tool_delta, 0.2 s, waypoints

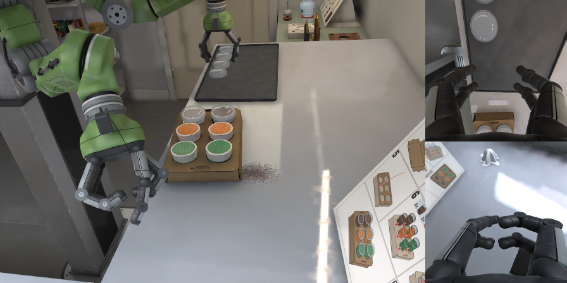R -148 364 359, 24 71 -66, -94 0 -34, 0, tips 0 0 147, 18 11 108, -18 11 108, -18 -11 108. L -14 436 1136, 0 100 -1, 99 0 -15, 70, tips 19 43 146, 18 -43 146, -18 -43 146, -18 43 146. Base. Camera 545, -5 56 82, 100 9 0

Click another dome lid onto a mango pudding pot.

R500500501501500500500t499499501i500500500m500500500r500500500 L582469534501501500501t500501500i500500500m500500500r500500500 B500500500
